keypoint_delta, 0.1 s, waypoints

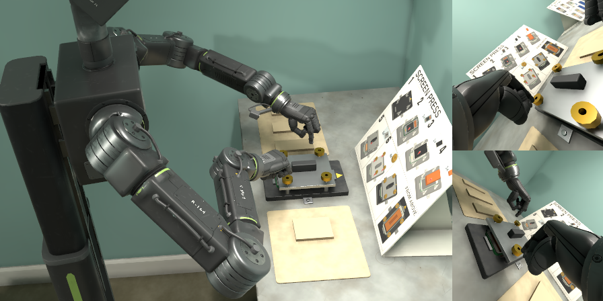R 75 905 1123, 34 91 26, 72 -42 55, 0, tips 18 37 68, 14 40 104, 5 36 63, -9 34 56, -19 32 50. L 170 906 1269, 36 91 -23, -76 43 50, 0, tips 18 -37 68, 15 -40 104, 5 -36 62, -9 -33 56, -19 -32 50. Base. Camera 992, -4 59 81, 100 7 0

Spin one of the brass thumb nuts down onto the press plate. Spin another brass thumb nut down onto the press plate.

R501515499t500500500i500499500m500500500r500500500l500500500 L500514500501500500501500500t501499502i500499501m500500500r500500500l500500500 B501500500
